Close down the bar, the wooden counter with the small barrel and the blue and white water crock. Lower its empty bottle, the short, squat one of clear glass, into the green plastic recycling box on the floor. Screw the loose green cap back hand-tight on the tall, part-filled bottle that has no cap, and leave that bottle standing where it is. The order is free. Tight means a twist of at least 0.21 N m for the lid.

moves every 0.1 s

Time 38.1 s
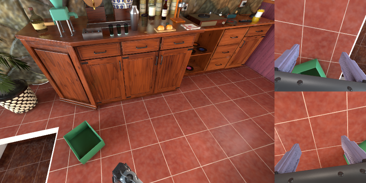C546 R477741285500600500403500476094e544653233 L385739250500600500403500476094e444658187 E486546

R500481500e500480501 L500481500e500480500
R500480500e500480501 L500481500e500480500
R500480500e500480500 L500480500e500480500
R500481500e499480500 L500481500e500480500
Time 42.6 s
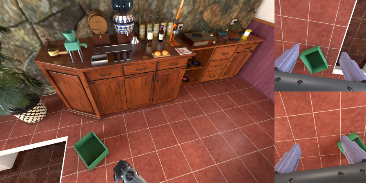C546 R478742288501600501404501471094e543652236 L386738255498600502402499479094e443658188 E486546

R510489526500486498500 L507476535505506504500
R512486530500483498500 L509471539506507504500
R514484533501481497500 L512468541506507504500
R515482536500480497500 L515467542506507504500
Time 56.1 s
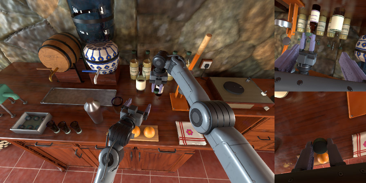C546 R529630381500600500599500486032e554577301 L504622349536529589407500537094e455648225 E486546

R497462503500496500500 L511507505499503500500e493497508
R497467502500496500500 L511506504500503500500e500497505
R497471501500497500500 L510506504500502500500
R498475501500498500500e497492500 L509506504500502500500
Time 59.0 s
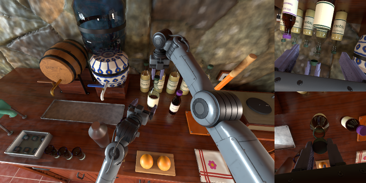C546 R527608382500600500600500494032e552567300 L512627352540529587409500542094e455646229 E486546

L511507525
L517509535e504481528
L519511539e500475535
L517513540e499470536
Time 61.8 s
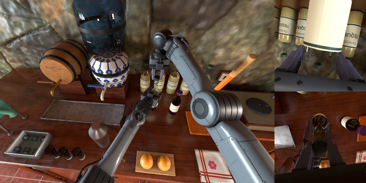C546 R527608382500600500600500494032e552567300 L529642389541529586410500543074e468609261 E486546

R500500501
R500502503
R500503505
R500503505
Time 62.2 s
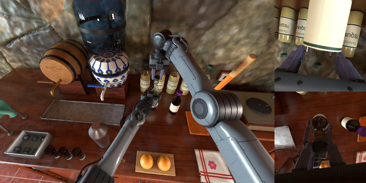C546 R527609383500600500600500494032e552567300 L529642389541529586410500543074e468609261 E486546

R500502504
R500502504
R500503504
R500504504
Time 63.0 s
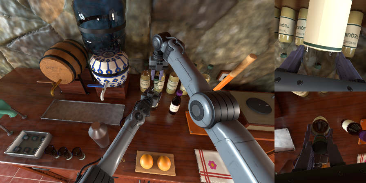C546 R527613386500600500600500494032e550569300 L529642389541529586410500543074e468609261 E486546

R500505501e500509501
R500507500e500508501
R500505500
R500505500
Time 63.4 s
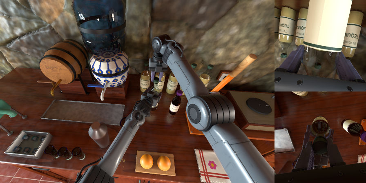C546 R527615386500600500600500494032e550572300 L529642389541530586410500543074e468609261 E486546

R500504500
R500506500
R500500500
hold
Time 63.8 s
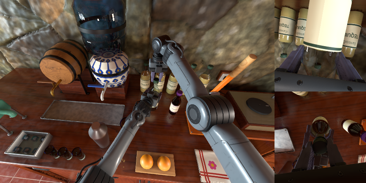C546 R527615386500600500600500494032e550572300 L529642388541529586410500543074e468609261 E486546

hold
hold
hold
hold
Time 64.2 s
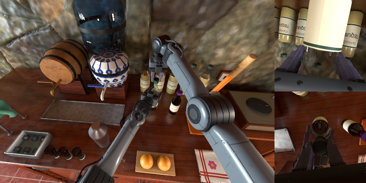C546 R527615386500600500600500494032e550572300 L529642389541530586410500543074e468609261 E486546

R500500500500505500500
R500502500500520500500
R500503500500535500500
R500504500500542500500
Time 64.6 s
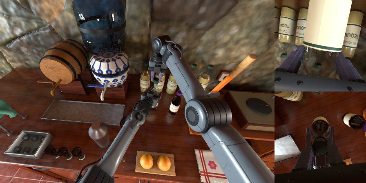C546 R527615386500600500594500466032e549575300 L529642389541530586410500543074e468609261 E486546

R500504500500544500500
R500504499500545499500
R500504499500545499500
R500504500500545500500
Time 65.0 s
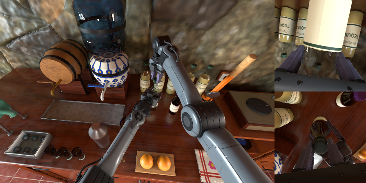C546 R527615386500600500552500415032e547580299 L529642389541530586410500543074e468609261 E486546

R500504500500545500500
R500504500500546500500
R500504499500546500500
R500504500500545500500
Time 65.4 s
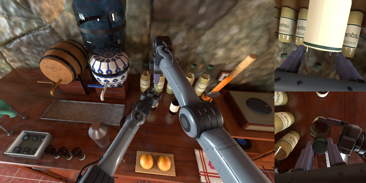C546 R527616386500600500494500400032e546579299 L529642389541530586410500543074e468609261 E486546

R500504500500545500500
R500504500500545500500
R500504500500545500500
R500504500500545500500
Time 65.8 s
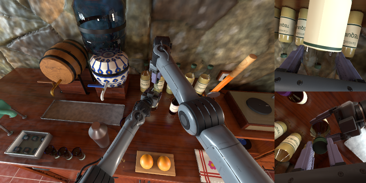C546 R527616386500600500427500432032e543573299 L529642389541530586410500543074e468609261 E486546

R500504500500546500500
R500504500500546500500
R500505500500545500500
R500505500500545500500
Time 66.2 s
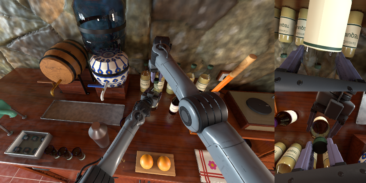C546 R527616386500600500401500486032e543568298 L529642389541530586410500543074e468609261 E486546

R500504500500545500500
R500504500500546500500
R500504500500546500500
R500505500500545500500
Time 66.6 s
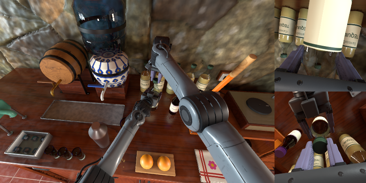C546 R527616386500600500419500559032e543567298 L529642389541530586410500543074e468609261 E486546

R500505499500545500500
R500504499500545500500
R500504500500544500500
R500505500500538500500
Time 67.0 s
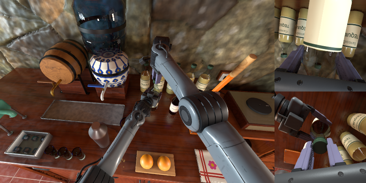C546 R527616386500600500474500596032e542567298 L529642389541529586410500543074e468609261 E486546

R500505500500532500500
R500505500500525500500
R500504500500519500500
R500505500500515500500
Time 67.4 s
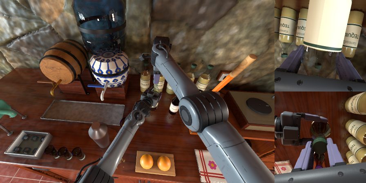C546 R527616386500600500510500599033e543567298 L529642389542529586410500544074e467609261 E486546

R500505500500512500500
R501505500500509500500
R501505500500507500500
R501504500500505500500
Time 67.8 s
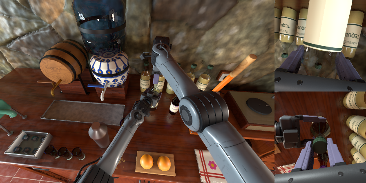C546 R527616386500600500520500598033e543567298 L529642389542529586410500544073e467609261 E486546

hold
hold
R500500500500500500500
hold
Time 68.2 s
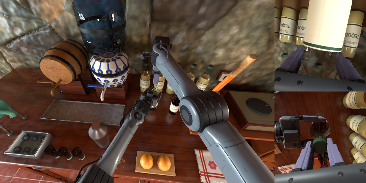C546 R527616386500600500521500598032e543567298 L529642389542529586410500544073e467609261 E486546

hold
hold
R500500500500500500500
hold
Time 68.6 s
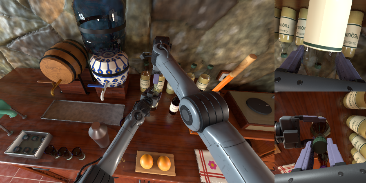C546 R527616386500600500520500598032e543567298 L529642389542529586410500544073e468609261 E486546

hold
hold
R500500500500501500523 L501500499500499500521
hold
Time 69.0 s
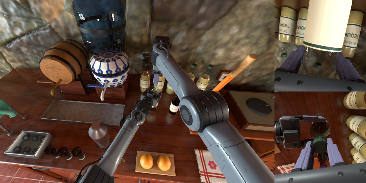C546 R527616386500600500520500598032e543567298 L529642389541529586410500543073e468609261 E486546

hold
hold
hold
hold
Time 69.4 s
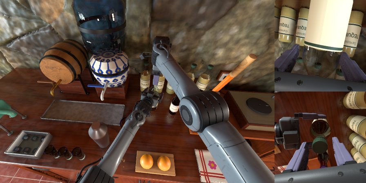C546 R527616386500600500520500598055e543567298 L529642389541529586410500543094e468609261 E486546

hold
R500495501502503500500e497507500 L496496493
R500489503504504501500e497510500 L492491484
R498484505506502502500e497506500 L486487474
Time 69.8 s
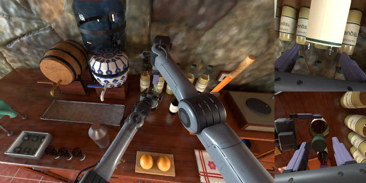C546 R527615386500600502523498597055e542570298 L528641386541529587409500542094e462617258 E486546

R499480506508500501500e497506500 L484482467
R499481506510500501500e498512499 L479474465
R499489505512500502500e500524499 L471471466499500500500
R499493505514500503500 L463468473496497500500
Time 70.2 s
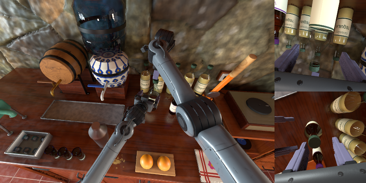C546 R527607389497599516524486596055e542576298 L519631372540530586409500542094e447631249 E486546

R498495504514500503500 L457467482493493501500
R500495503514500503500 L453465490492491501500
R500496501514500503500 L450467495491490501500
R502497496514500503500 L448470497491490501500
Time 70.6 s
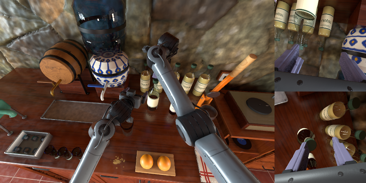C546 R526604390492591540526464590055e546591297 L497615364529541587405503530094e441633247 E486546

R503497491513500503500 L447472497491490501496
R505498485513500503500e524542490 L445476496490490501500
R506498478514500503500e529547485 L444480495490490500493
R509499470514500503500e532549480 L442485494490490500500
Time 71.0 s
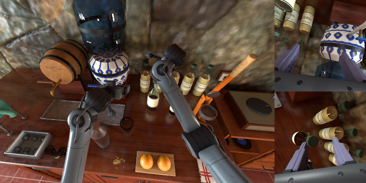C546 R528603383488580558527446580055e556609293 L473604362516553583401505515094e445630250 E486546

R510499464514500503500e534545477 L441488494490490501490
R511500461513500503500e534541474 L441489494490490501500
R511500460513500503500 L441488493491490501497
R512500461513500503500 L442488493491490501500
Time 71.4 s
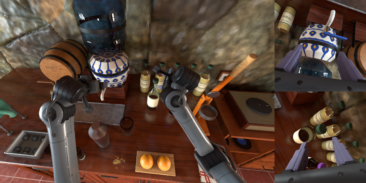C546 R533602366484566574530432567055e571627281 L447599359503564577400505500081e447624255 E486546

R511500464512500503500 L443489494490490501497
R509500468510500503500 L446489494491490501500
R509500471509500502500e515521472 L450490494492491501500
R509499474509500502500e510521471 L456491494493493501500
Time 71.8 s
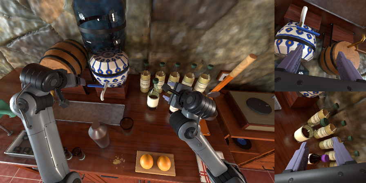C546 R537602351482552583533423555055e581637269 L423595357492574567401503485078e441616260 E486546

R507499476508500502500e510516475 L461492495493494501497
R506499480507501502500 L468493496495494501500
R506500484506501501500 L474494497496495501500
R504501489504500500500 L483497497497497500500
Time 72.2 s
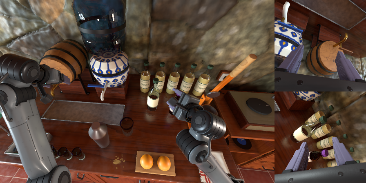C546 R540602342481542589535418546055e585643259 L408592355486579560403500477075e434610262 E486546

R501500495 L493499499
hold
hold
hold
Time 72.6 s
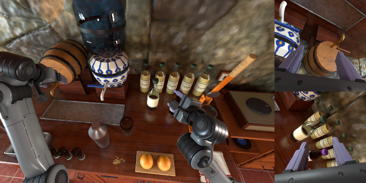C546 R540602340481541589535418545055e586644258 L407591354486580559403500476075e433609263 E486546

B500502500
B502506500
B504511499
B505517498
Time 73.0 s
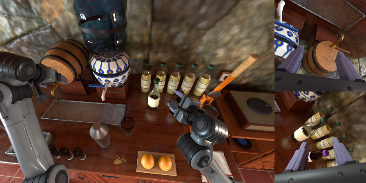C546 R540602341481541589535418545055e586644258 L407591354485580559403500476075e433609263 E486546

B506523498
B508529498
B510534497
B512539497
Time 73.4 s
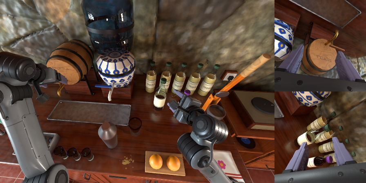C546 R540602341481541589535418545055e586644258 L407591354485580559403500476075e433609263 E486546

B513544497
B514548496
B515552496
B516556496
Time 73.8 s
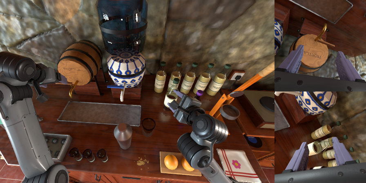C546 R540602341481541589535418545055e586644258 L407591354485580559403500476075e433609263 E486546

B517559495
B518561495
B519564495
B520566495
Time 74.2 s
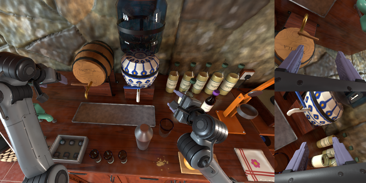C546 R540602341481541589535418545055e586644258 L407591354485580559403500476075e433609263 E486546

B520567495
B520568495
L500500500 B520570494
B520570494
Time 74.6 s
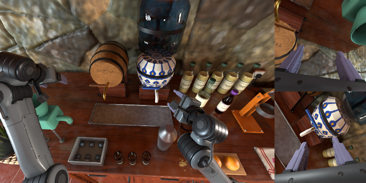C546 R540602341481541589535418545055e582644258 L407591354485580559403500476075e429609263 E486546

B520569495
B520568495
B520566494
B519564495
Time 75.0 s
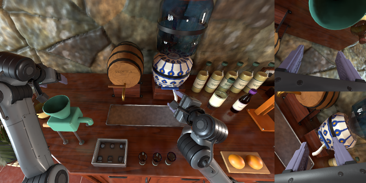C546 R540602341481541589535418545055e586644258 L406591354485580559403500476075e433609263 E486546

B518562495
B518560495
B517557495
B515553496
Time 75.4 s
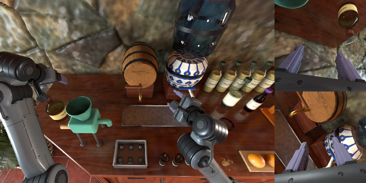C546 R540602341481541589535418545055e586644258 L406591354485580559403500476075e433609263 E486546

R501500500 B514549497
B513545497
B512540497
B510535497
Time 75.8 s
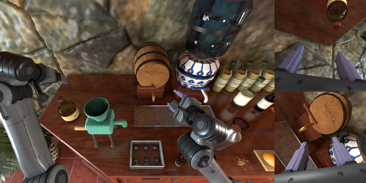C546 R540602341481541589535418545055e584644258 L406591354485580559403500476075e431609263 E486546

B509529497
B507524498
B505519499
B504513499
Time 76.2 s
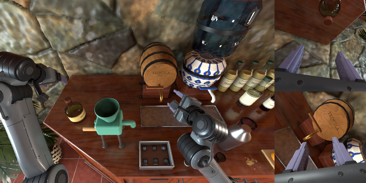C546 R540602341481541589535418545055e586644258 L407591354485580559403500476075e433609263 E486546

B502507499
hold
hold
hold
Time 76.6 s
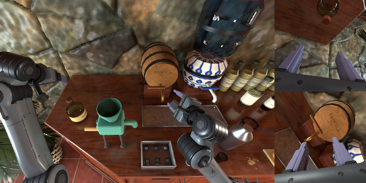C546 R540602341481541589535418545055e586644258 L407591354486580559403500476075e433609263 E486546

hold
L499512499
L498524499
L497533498
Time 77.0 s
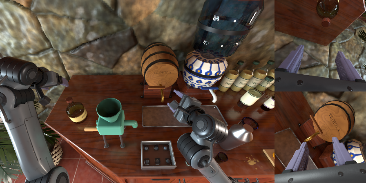C546 R540602341481541589535418545055e586644258 L406595354485580559403500476075e433613261 E486546

L497535498
L498534498
L498530498
L497526499
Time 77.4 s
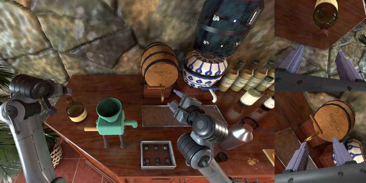C546 R540602341481541589535418545055e586644258 L405609353485580559403500476075e431622255 E486546

L498523499
L499519499
L499514499
L499507499
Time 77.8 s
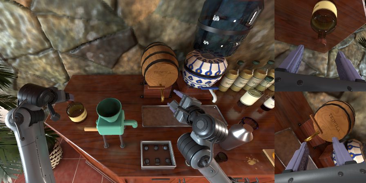C546 R540602341481541589535418545055e586644258 L404620353485580559403500476075e430626251 E486546

hold
hold
L497509507
L495517515500500500496
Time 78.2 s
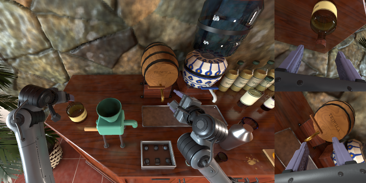C546 R540602341481541589535418545055e586644258 L404622354485580559403500476075e429626251 E486546

L493522518
L494523519500501500490
L495523518
L496521516501500500495
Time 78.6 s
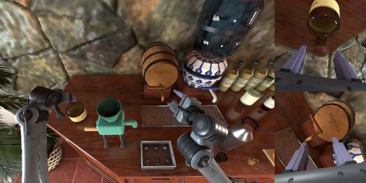C546 R540602341481541589535418545055e586644258 L401632362486580558403500477065e423624251 E486546

L496519513
L497516511500500500497
L498512510
L498508508
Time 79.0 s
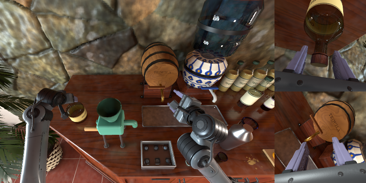C546 R540602341481541589535418545055e586644258 L400639367486580559403500476058e420622252 E486546

L499505503
hold
L500500500
L500500501500500500460
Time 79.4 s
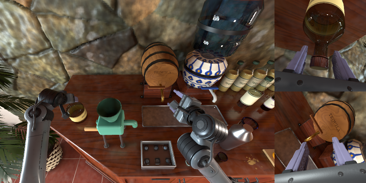C546 R540602341481541589535418545055e586644258 L400640368486580559403500476058e420622252 E486546

L500500500500500500460
L500500500500500500460
hold
L500499500500500500460
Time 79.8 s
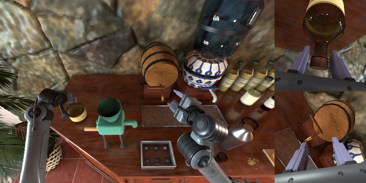C546 R540602341481541589535418545055e586644258 L400640368486580559403500476041e420621252 E486546

L500500500500500500460
L500500500
hold
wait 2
L500490500
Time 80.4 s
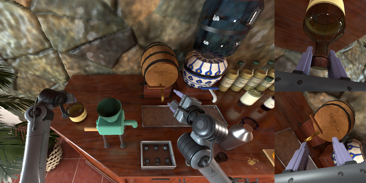C546 R540602341481541589535418545055e586644258 L400640368486580558403500476037e420621252 E486546

L500479498
L500465495
L499458488
L500467475
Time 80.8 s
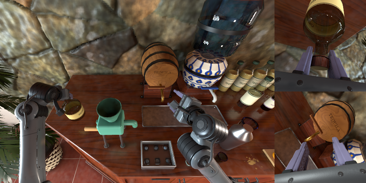C546 R540602341481541589535418545055e586644258 L400627364486580559403500476037e422620253 E486546

L501480464
L501490460
L500493463
L499495468
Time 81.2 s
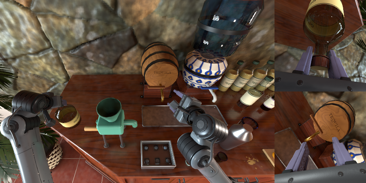C546 R540602341481541589535418545055e586644258 L400623349486580559403500476037e430629249 E486546

L500496472
L500496478
L500496484
L500497491
